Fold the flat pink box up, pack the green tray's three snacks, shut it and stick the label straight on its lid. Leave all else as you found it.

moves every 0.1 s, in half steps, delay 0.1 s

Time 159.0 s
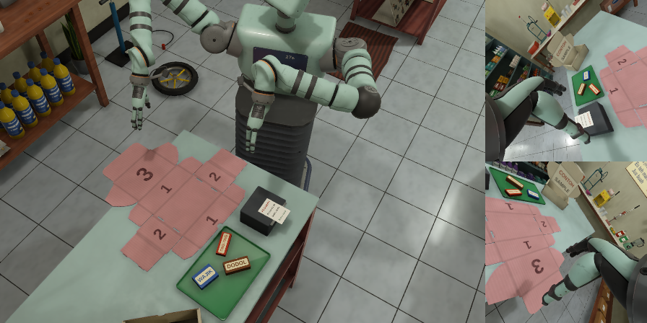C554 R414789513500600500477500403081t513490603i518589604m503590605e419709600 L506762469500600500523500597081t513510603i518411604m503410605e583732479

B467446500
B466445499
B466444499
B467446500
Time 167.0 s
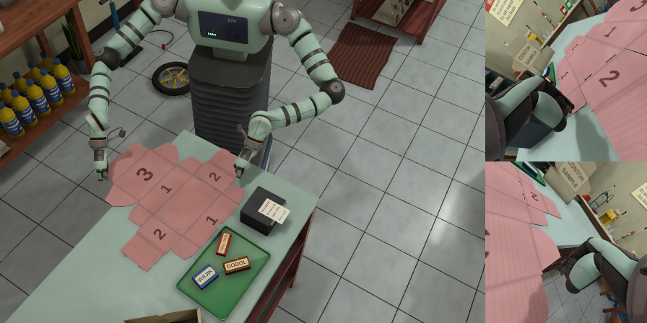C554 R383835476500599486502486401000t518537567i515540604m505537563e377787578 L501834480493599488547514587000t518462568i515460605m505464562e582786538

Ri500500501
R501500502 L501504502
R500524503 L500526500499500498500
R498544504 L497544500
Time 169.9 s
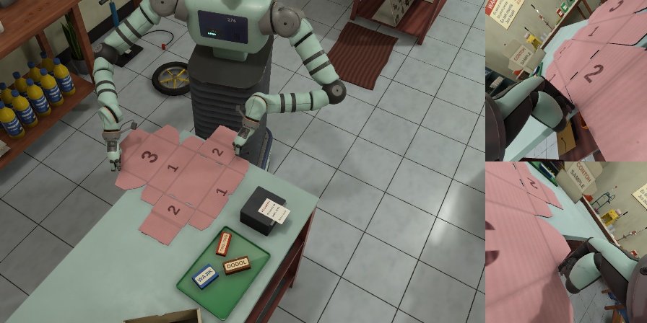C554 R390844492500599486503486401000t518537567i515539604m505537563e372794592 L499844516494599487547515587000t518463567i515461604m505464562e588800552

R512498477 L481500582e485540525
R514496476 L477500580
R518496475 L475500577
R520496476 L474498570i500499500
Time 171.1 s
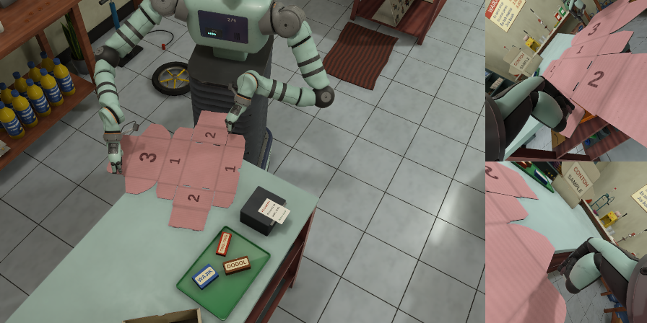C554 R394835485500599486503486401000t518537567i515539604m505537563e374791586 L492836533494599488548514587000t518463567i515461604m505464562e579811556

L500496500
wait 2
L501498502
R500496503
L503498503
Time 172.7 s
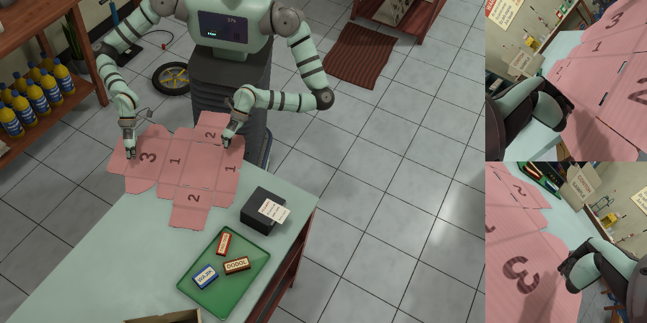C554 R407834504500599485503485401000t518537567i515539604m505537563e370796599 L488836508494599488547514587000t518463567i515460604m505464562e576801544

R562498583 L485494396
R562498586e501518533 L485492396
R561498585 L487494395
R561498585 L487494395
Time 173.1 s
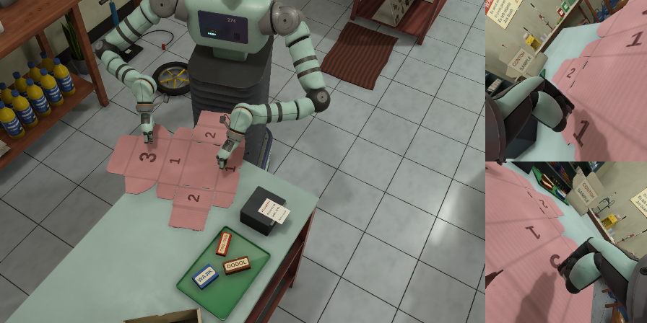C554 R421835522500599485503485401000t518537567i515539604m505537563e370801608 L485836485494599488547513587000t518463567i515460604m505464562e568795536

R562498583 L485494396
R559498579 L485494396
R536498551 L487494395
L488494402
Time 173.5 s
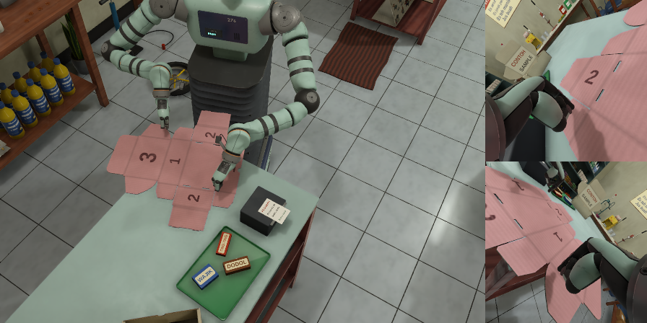C554 R433835539500599485503485401000t518537567i515539604m505537563e374808614 L482835461494599489548513587000t518463567i515460604m505464562e554789529

L491494441
L496496483
L500496500
L503496503
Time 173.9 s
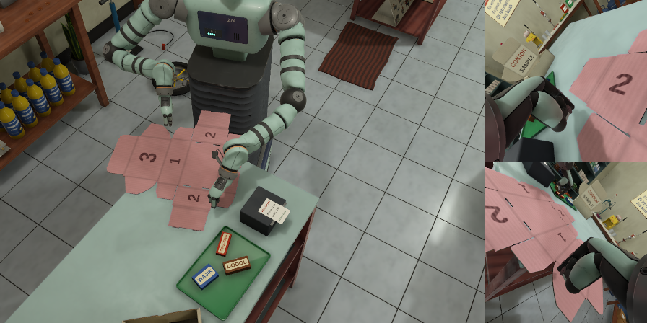C554 R433835540500599486503486401000t518537567i515539604m505537563e374808614 L480835450494599488548514587000t518463567i515460604m505464562e547786527

hold
hold
R501500502
hold
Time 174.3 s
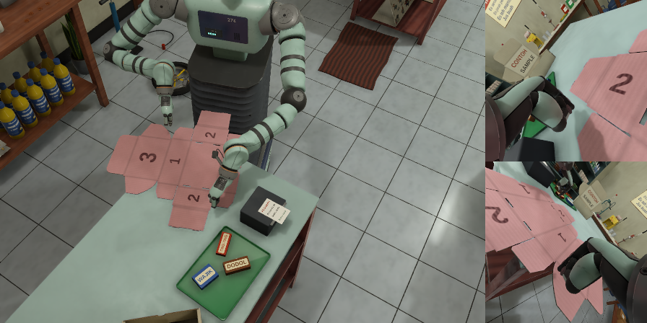C554 R433835540500599486503486401000t518537567i515539604m505537563e374808614 L480835450494599488548514587000t518463567i515460604m505464562e547786527

R501498502
hold
hold
R503522500 L501520502
R502542499 L501540502
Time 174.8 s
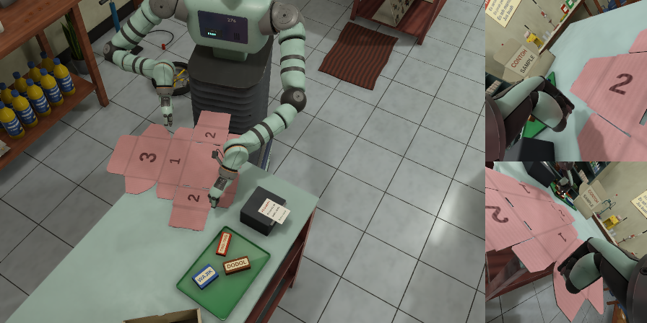C554 R434837540500599486503486401000t518537567i515539604m505537563e374808614 L480837450494599488548514587000t518463567i515460604m505464562e547787527

R500534500 L503532503
R501518502 L501518504
R501512502 L501512502
R501510502 L501510502
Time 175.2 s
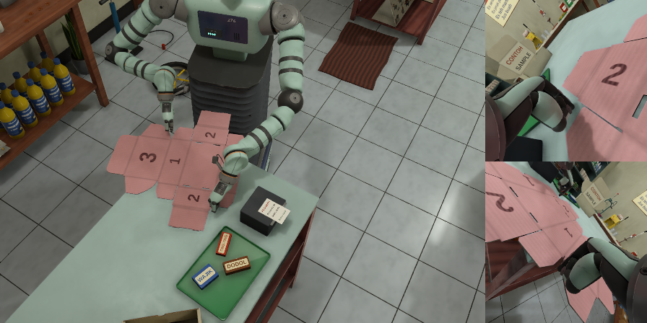C554 R434843539500599486503486401000t518537567i515539604m505537563e375810616 L480843450494599488548514587000t518463567i515460604m505464562e545790528

R501506502500502500500
L503504503i499497501
hold
hold
hold
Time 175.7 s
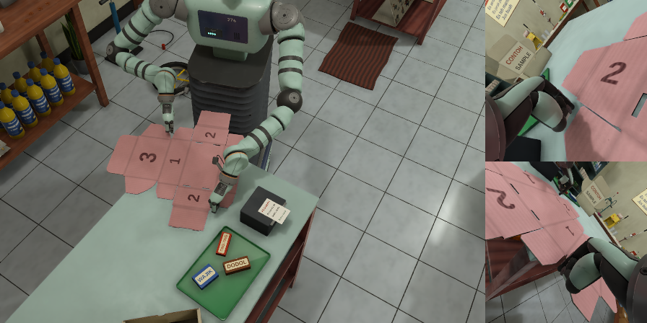C554 R434844540500599486502486401000t518537567i515539604m505537563e376810617 L480843450493599487547515587000t518463567i515460604m505464562e544790529

hold
L501504502500500500500
hold
Li500498501
hold
Li500499500
R500496497e494492492 L501504504i500500499
R503492485 L494502512
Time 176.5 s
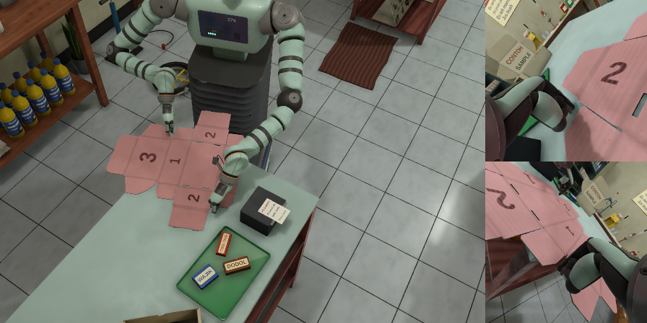C554 R434844539500599486502486401000t518537567i515539604m505537563e375810616 L480843450493599487547515587000t518463567i515460604m505464562e545790529

R503490475 L489498519i499497501
R502492480 L493498516i500501500
R499496496 L502498512
R488498507 L524500530i501503499e542506504
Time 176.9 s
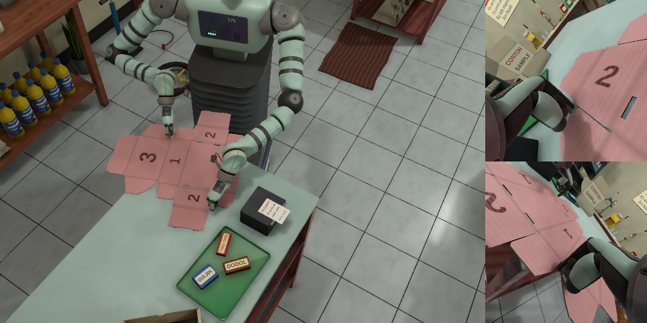C554 R434843535500599486502486401000t518537567i515539604m505537563e376810612 L479843453493599487548514587000t518463567i514459604m505464562e546791529

R476500509 L547500555i501504498
R471500505 L556500566i501504498
R470500501 L554498567i500502499
R468498495 L550498568
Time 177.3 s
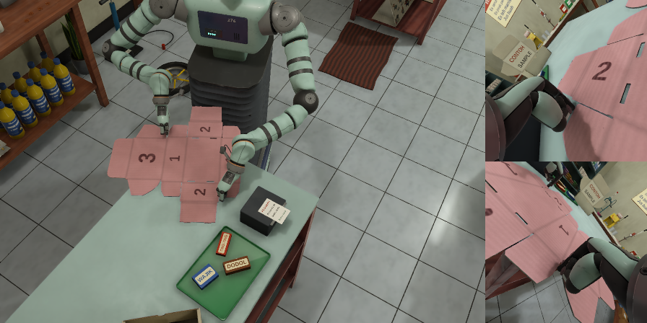C554 R428844536500599486502486401000t518537567i515539604m505537563e372806616 L489843465493599487547515587000t518463567i515463603m505464562e564794534

R466498489 L545498569i500500501
R463498483 L541498570i500499501
R465498479 L535498569i499498501
R470498473i500502501 L533500569
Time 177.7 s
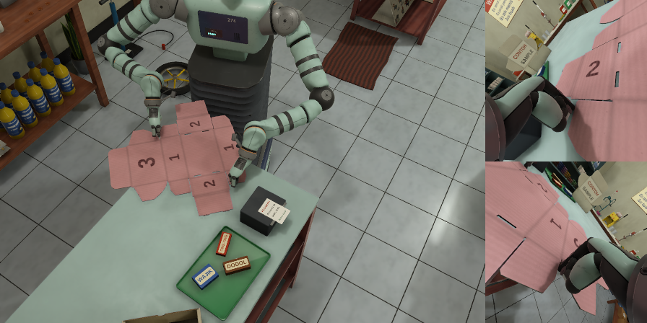C554 R420844532500599486502486401000t518537567i515539604m505537563e368801616 L498843480493599487547515587000t518463567i515461604m505464562e578797542

R474496467i499502501 L530500569e545500530
R478496464 L529500567
R484498461 L526500564
R492498455 L526500561
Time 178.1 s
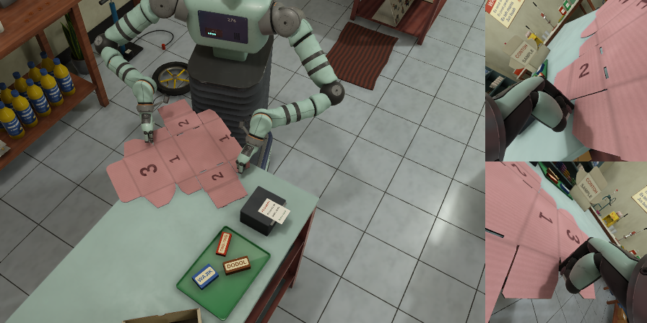C554 R415844524500599486502486401000t518537567i514540604m505537563e367799612 L504843494493599487547515587000t518463567i514459605m505464562e587797549

R497496451 L525500560
R502494452e510496456 L523500556
R505494449 L518500555
R509494444i500501500 L515500550
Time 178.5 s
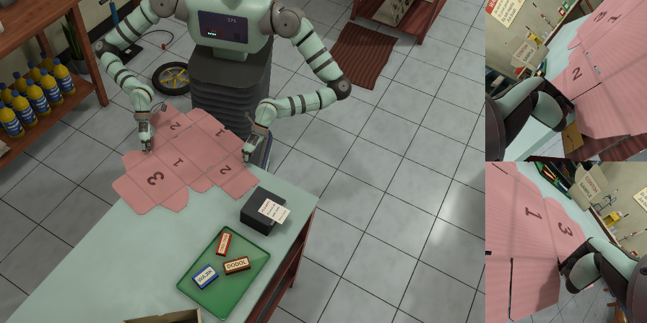C554 R415844511500599486502486401000t518537567i515540604m505537563e370799602 L509843508493599487547515587000t518463567i514459605m505464562e594798556

R511494440 L511502542
R511494440 L506502536i500499500
R511494437i500501501 L501500533i500501500
R510496436 L495498525
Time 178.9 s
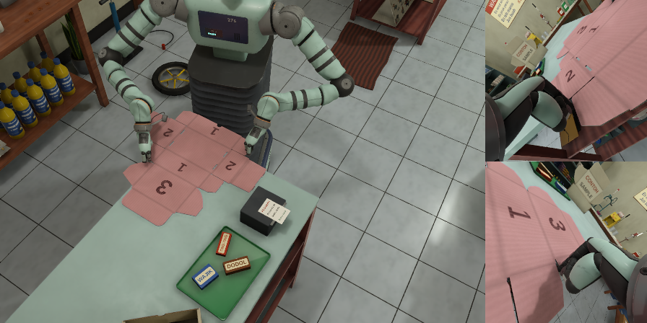C554 R417843499500599487502487401000t518537567i515536603m505537563e376799591 L510844514493599487547515587000t518463567i514459605m505464562e596799560

R511496434i500502501 L490498516
R507498432i499502501 L487496506i500501500
R503498433i499503501 L482494499i500499500e485504484
R497498436i499504501 L478494489
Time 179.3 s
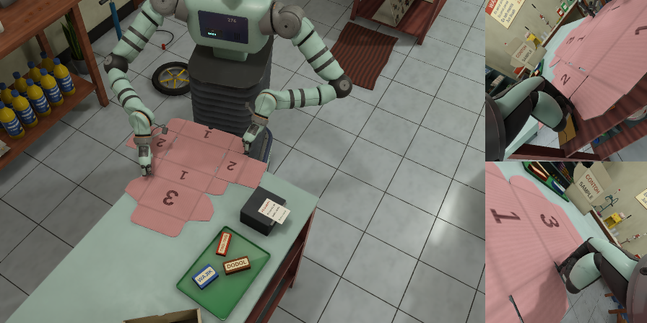C554 R418843483500599487502487401000t518537567i515538604m505537563e384797579 L507844516493599487547514587000t518463567i515461604m505464562e594801559

R495498443 L479494481
R496498467 L487496487
R495496491 L497494497i500499500
R488490502 L507488505
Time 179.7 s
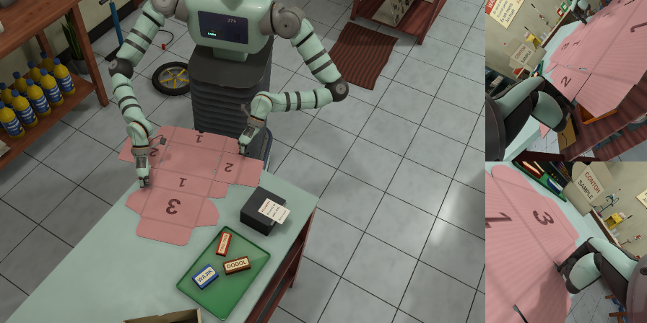C554 R417843475500599486502486401000t518537567i515538604m505537563e389795573 L504843513493599487547514587000t518463567i515462604m505464562e591802557

R483478504 L510478510i500499500
R487452503i500501500 L508454509i500499500
R495434504 L504436505
R500452503 L501456502i500499500
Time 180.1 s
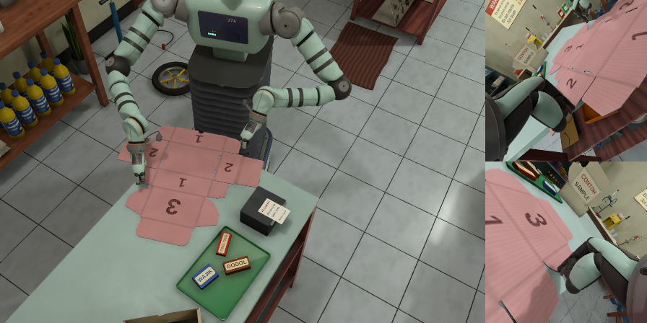C554 R415834475500599486502486401000t518537567i515538604m505537563e386791573 L506834514493599487547514587000t518463567i515462604m505464562e594798555

Ri500501500 L498484501
Li500499500
Ri500501500
Ri500501500
Li499500500
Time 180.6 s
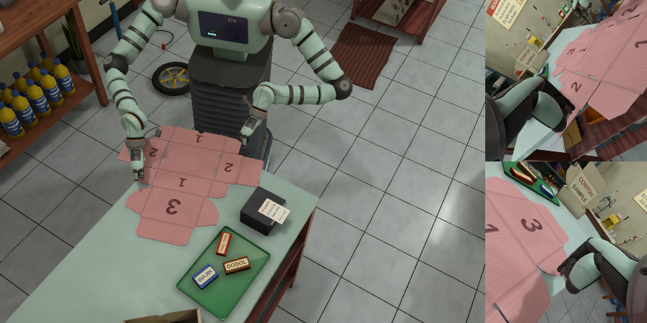C554 R415833475500599486502486401000t518537567i515537604m505537563e385790573 L506833514493599487547514587000t518463567i515463604m505464562e593797555

Ri500501500e499492498 L500496503
R499496506 Li500499501
L498496501i500498501
hold
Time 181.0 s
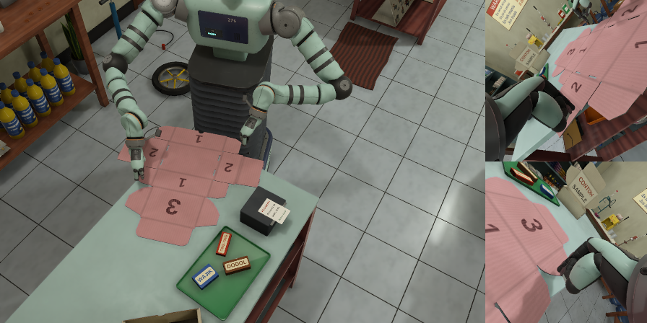C554 R415833475500599486502486401000t518537567i515537603m505537563e385789573 L506833514493599487547514587000t518463567i515462604m505464562e593797555

Ri500501500
hold
Re508514501
Re522536505
Re535548508
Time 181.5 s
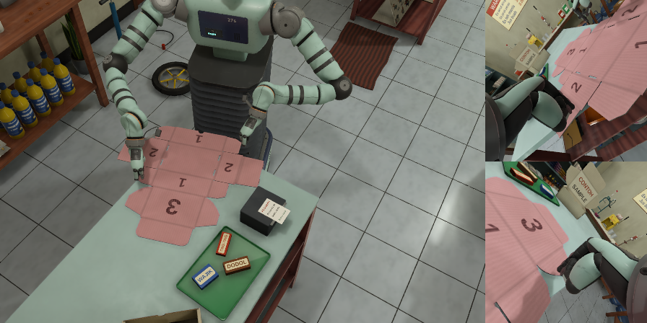C554 R415832475500599486502486401000t518537567i515537603m505537563e387793574 L506833514493599487547514587000t518463567i515460605m505464562e593797555

Re542550507
Re548548505
Re552544504
Re542532502
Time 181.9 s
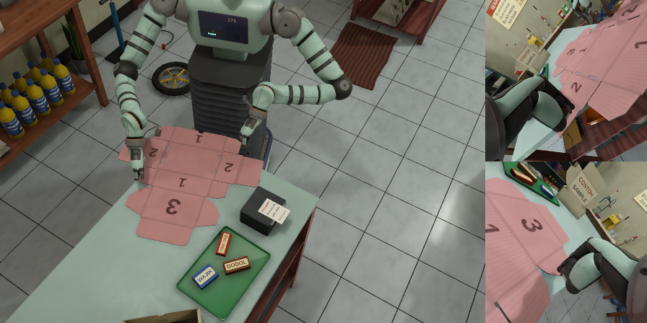C554 R415832475500599486502486401000t518537567i515537603m505537563e396804575 L506833514493599487547514587000t518463567i515460605m505464562e593797555

hold
hold
hold
hold
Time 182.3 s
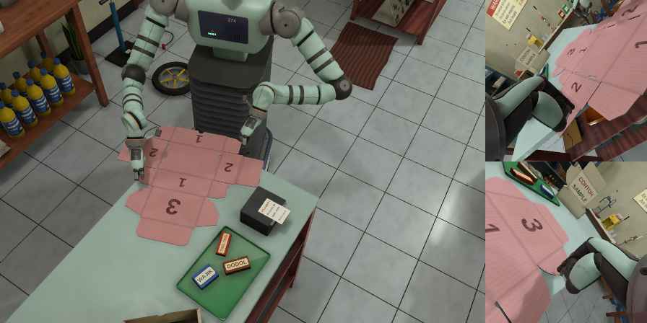C554 R415833475500599486502486401000t518537567i515537603m505537563e399806576 L506833514493599487547514587000t518463567i515460605m505464562e593797555

Lt500500503i499496501
Lt499503517i498482503
Lt497519533i498468503
Lt496538533i499460500
Lt496542520i499464496
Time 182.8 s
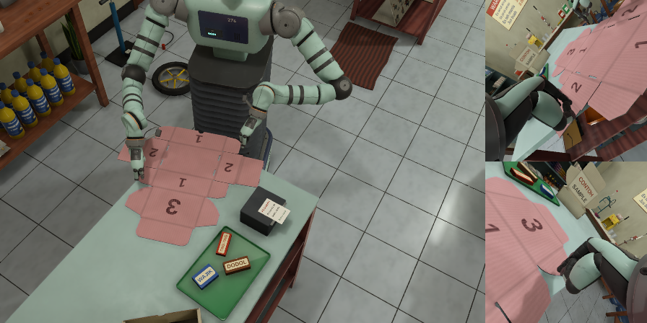C554 R415833475500599486502486401000t518537567i515537603m505537563e399806576 L506833514493599487547514587028t514486603i513428608m505464562e593797555

Lt498532505
Lt499517499i500488497
hold
hold
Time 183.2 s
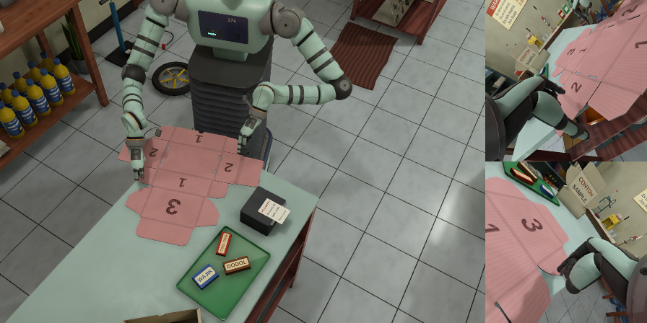C554 R415833475500599486502486401000t518537567i515537603m505537563e399806576 L506833514493599487547514587059t513509603i513412604m505464562e593797555

hold
Rt500501501i499503501
Rt498498514i498518504m500502507
Rt497483531i498544502m498517526
Rt497458533i501562491m498549533
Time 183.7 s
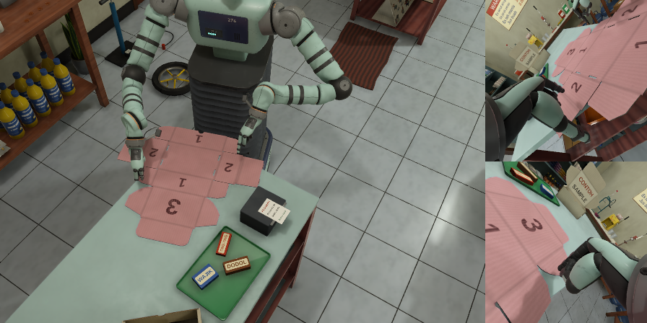C554 R415833475500599486502486401000t516535581i513552607m505539572e399806576 L506833514493599487547514587060t513510603i513411604m505464562e593797555

Rt496438512i504556484m499568520
Rt496447495m500554504
Rt498469487i503516488m501529495
Rt500487490m500513495
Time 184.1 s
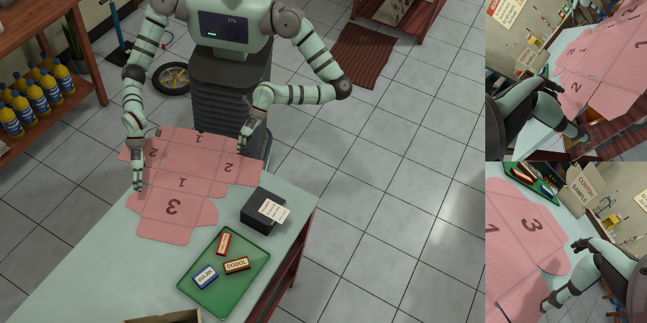C554 R415833475500599486502486401081t512472593i517608592m503606593e399806576 L506833514493599487547514587060t513510603i513411604m505464562e593797555

hold
hold
R514498511502488499500t500501501i500498502m500498502 L482500512500498500500t500495501i500502500
R532498520503476500500t500507505i500492506m500491506 L465502523500496500500t500490499i500507502
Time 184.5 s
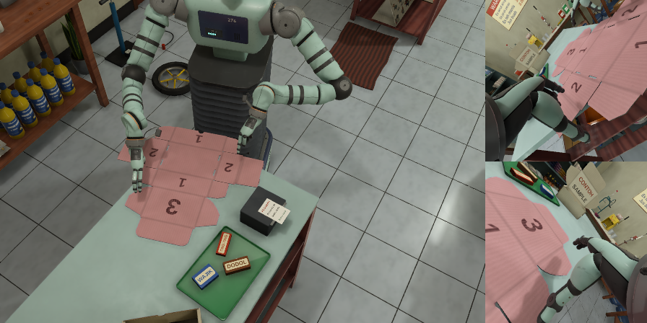C554 R416833476501599487506487401081t513469590i518609590m503610592e398806576 L504833515493599487547514587059t513509603i513412604m505464562e592799554

R536500525504472502500t500511508i500487509m500487509 L457504527500496500500t500486494i500511496
R536500525504474502500t500511508i500487509m500487509 L456504528500496500500t500485487i500515489
R537498524504474502500i500488508m500488508 L457504527498496501500t500489488i500513486
R537498524504472502500i500489506m500488505 L459504526498496501500t500497493i500508490e453530497
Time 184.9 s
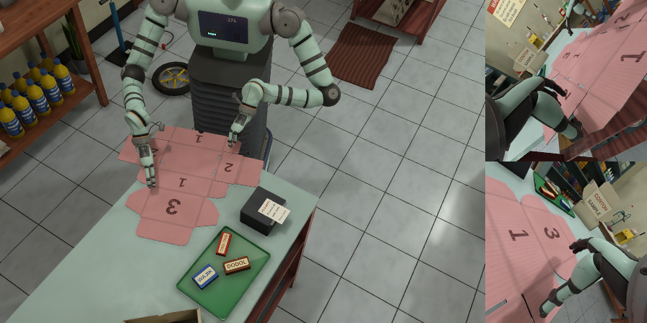C554 R425833481501599490526490404081t513480598i517596601m503596602e398806577 L495834520493599487544515589032t513491594i513429595m505464562e581808554

R536498525506472501500t500504502i500487504m500487503 L459504526500496500500t500498497i500503496
R537500524506474501500t500505502i500487502m500488501 L459506526500496500500t500496500i500503501m500500499
R536500522504474502500t500508504i500491501m500489501 L457506527500496500500t500500499i500501500m500499500
R537498524504474502500t500508503i500491500m500488500 L457504527498496501500t500499501i500503499
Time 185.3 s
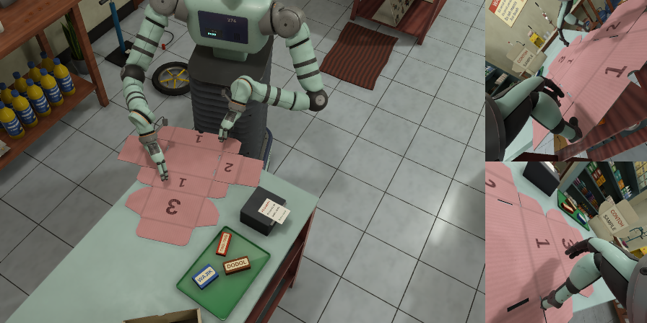C554 R433834486501600493546493411081t513486602i517580605m503581605e398806577 L485836526494599487541515590028t513489591i513433592m505464562e570815555

R537498524504474502500t500511503i500488500m500488500 L460504527498496501500t500500499i500499499m500500501
R537498524506472501500t500511502i500487500m500488500 L460504527500496500500e452520508
R537498524506472501500t500511501i500487500m500488500 L459504526500496500500
R537500524504474502500t500512500i500489500m500489500 L459506526498496501500
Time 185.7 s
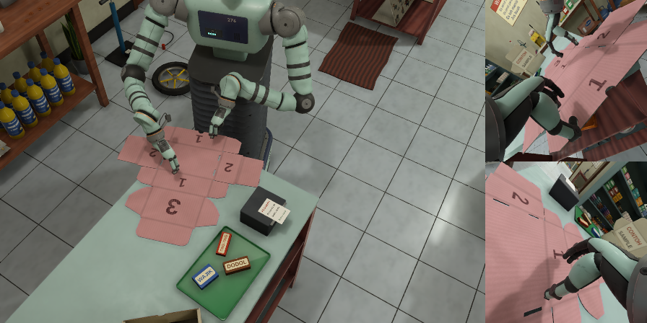C554 R441834492501600497563497423054t513499605i517566605m503566605e398806576 L476838531494599486538515591028t513489591i513433591m505463563e559820558

R537500524504474502500t500511500i500495500m500495500 L459506526498496501500
R536498522504476502500t500510500i500496500m500497500 L462502523500496500500
R523498515503484500500t500511500 L477500516
Rt500511500
